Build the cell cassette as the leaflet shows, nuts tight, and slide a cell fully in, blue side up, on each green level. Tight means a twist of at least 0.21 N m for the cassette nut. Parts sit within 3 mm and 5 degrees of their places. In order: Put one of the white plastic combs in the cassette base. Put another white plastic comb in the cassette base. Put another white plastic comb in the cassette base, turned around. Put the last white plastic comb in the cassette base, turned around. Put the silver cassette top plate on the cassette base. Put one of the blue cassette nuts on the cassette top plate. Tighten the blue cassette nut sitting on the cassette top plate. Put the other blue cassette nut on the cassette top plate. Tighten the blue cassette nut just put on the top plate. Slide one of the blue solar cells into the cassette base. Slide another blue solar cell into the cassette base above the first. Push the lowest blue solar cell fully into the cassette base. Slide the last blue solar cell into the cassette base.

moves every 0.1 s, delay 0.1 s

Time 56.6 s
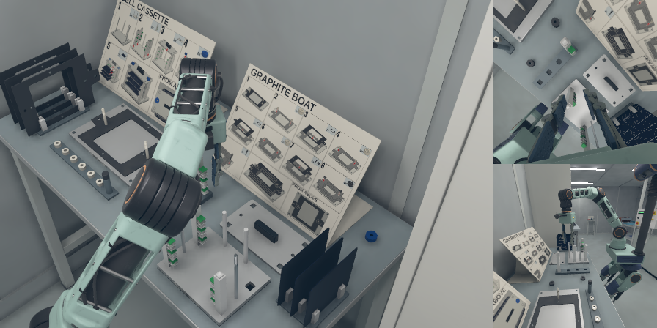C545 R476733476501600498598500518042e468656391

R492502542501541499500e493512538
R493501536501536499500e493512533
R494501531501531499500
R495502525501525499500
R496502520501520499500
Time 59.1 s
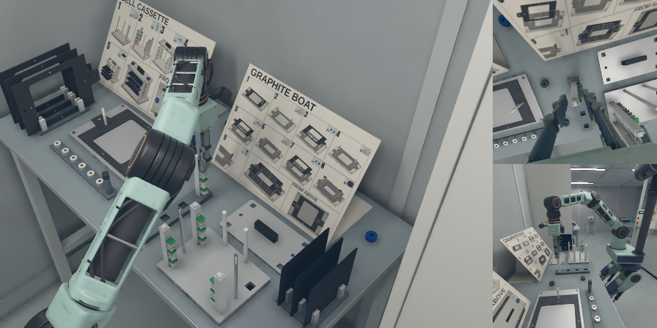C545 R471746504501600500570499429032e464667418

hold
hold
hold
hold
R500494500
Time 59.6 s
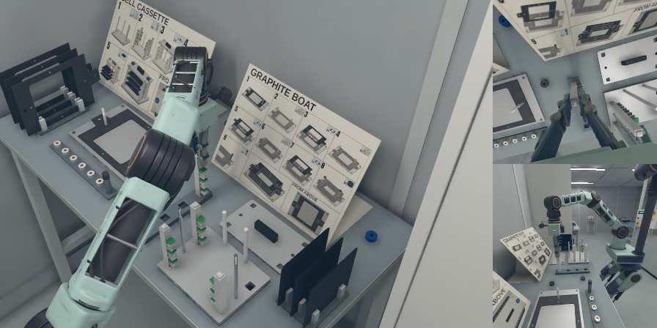C545 R471746504501600500570499429017e464667418

R500485499500499500500e501499498
R502472494500491500500
R506463487500481500500
R510456479500470501500
R512451473500461501500
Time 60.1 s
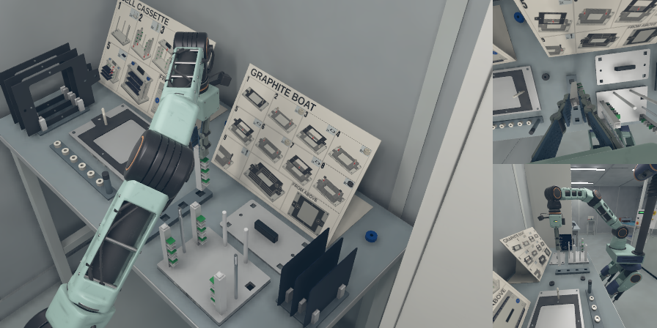C545 R472733500502600500583499444017e464664414

R514450470500457501500
R514451467500455500500e504488473
R515459464500456500500e506490470
R518467460500456500500
R521477454500455500500
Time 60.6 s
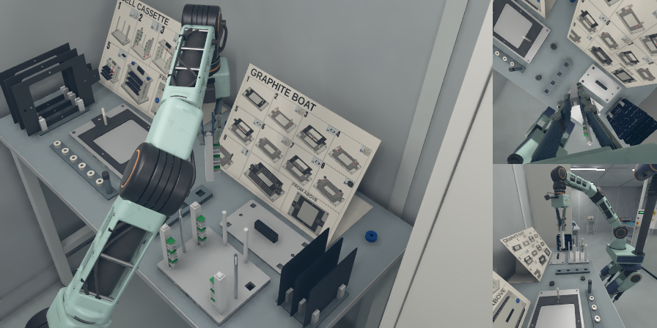C545 R480708482502600502598498522017e465657398

R523486450499455500500
R525493445499454500500e508495453
R525498445499455500500e512501451
R525505446499455500500e514506451
R522513451499455500500e518512455
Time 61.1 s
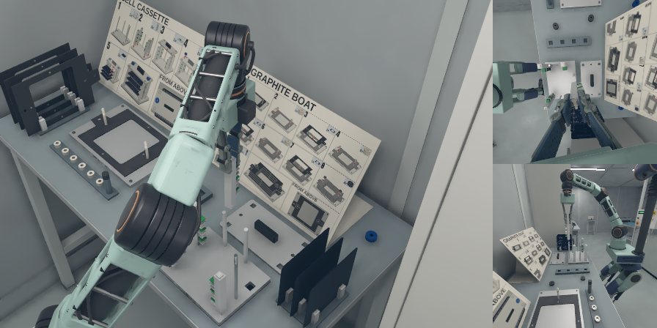C545 R493703454502600502548498588017e468653373

R518524460499455500500
R515534467499455500500
R510542477499458500500
R506547485499461500500
R505546489499465500500
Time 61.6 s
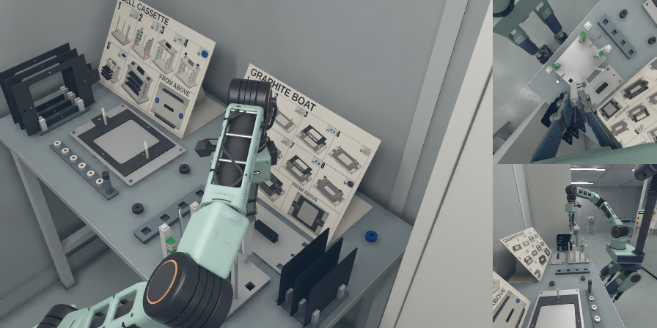C545 R501720436502600501469500595017e480663352

R504540492500470500500e522529487
R502533494500477500500e518525490
R501527495500483500500
R501517498500491500500
R501511499
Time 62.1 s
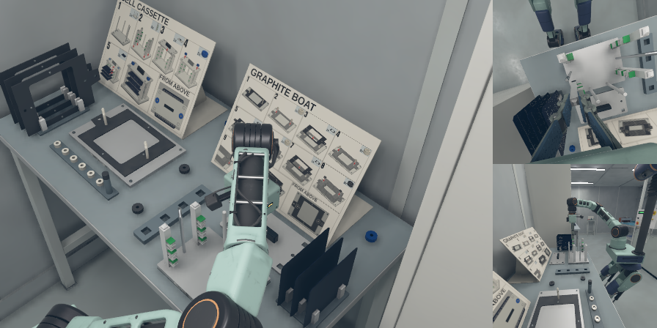C545 R503739432502600500430501572017e491677346

R500505500
R500502500
hold
hold
R500503500
R500506500
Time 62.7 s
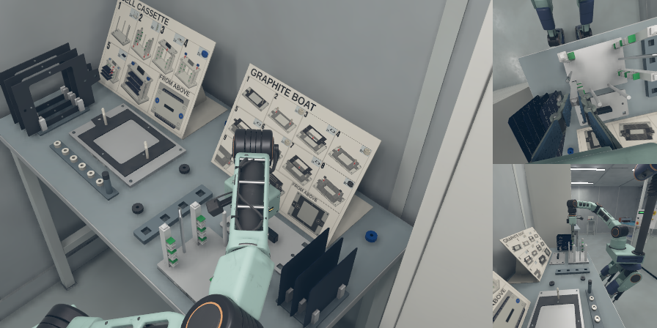C545 R503741432502600500430501571017e492678346

R500509500
R499510500
R499508500
R500506500
hold
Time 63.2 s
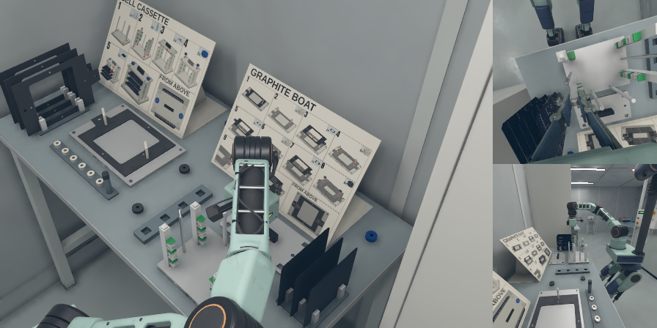C545 R503745432502600500430501571017e492680345

R500501500
hold
hold
R500501500500500500525
hold
hold
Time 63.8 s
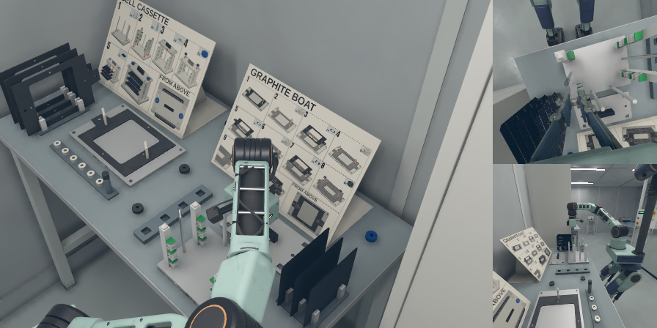C545 R503746432502600500430501571017e492680345

hold
hold
hold
R500496500
R500490500
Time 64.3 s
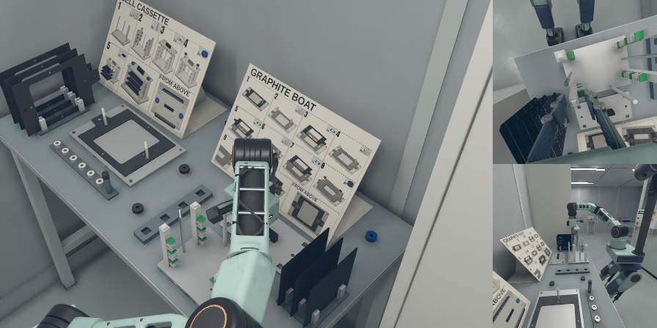C545 R503746432502600500430501571042e493680345

R500478500500502500500
R501465500500506500500
R503461508500516500500
R506467521500530500500e490479527
R510478538499540500500
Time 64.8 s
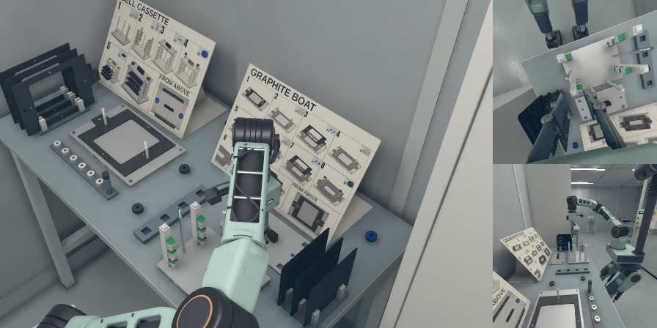C545 R503732433502600501439501579042e488673347

R514490553499544500500
R516505559500545500500
R515519554500545499500e504505554
R512532543500544499500e505510542
R508545532501543499500e506512529
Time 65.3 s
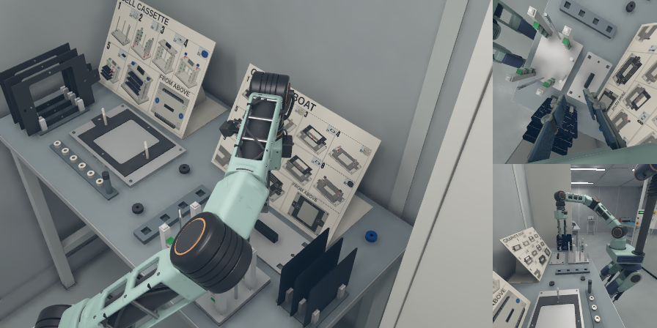C545 R510730459500600499514501599042e487669376

R506549521501536499500e506511517
R504548514501530499500e506511512
R502543509501520499500e507510507
R501537503501510499500e507510502
R500526500
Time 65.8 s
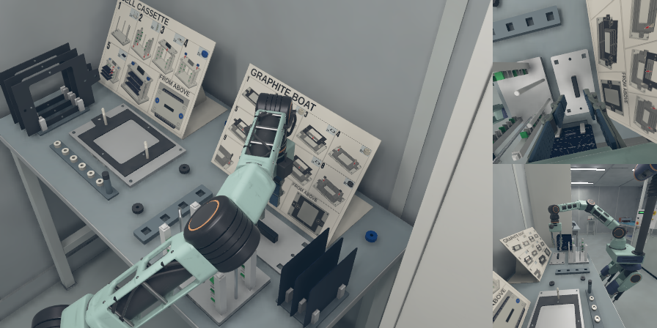C545 R513753471501600500569500572042e490675387

R499516499
R499508500
R500504500500500500500
R500502500
hold
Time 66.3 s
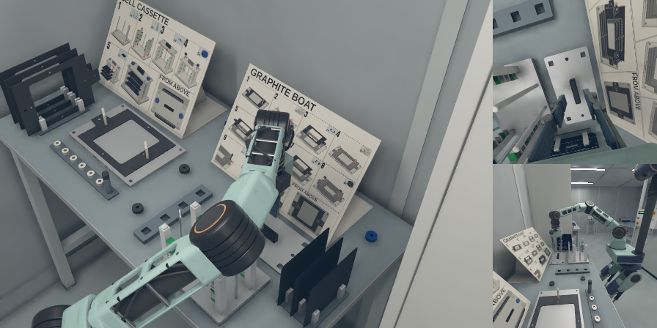C545 R513762471501600500571499571042e492677387

hold
hold
R500507500
R500515500
R500523499
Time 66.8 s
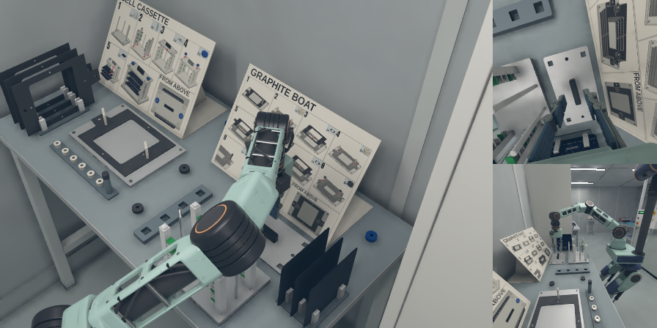C545 R513764471501600500571499571042e492678387

R500525499
R500519500
R500512500
R500506500
hold
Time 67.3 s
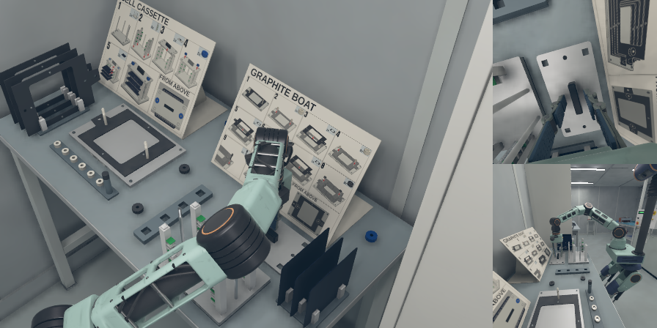C545 R513774471501600500571499571042e494681388

hold
R500500500500500499460
R500500500500500499460
R500500500500500500460
R500501500500500500466
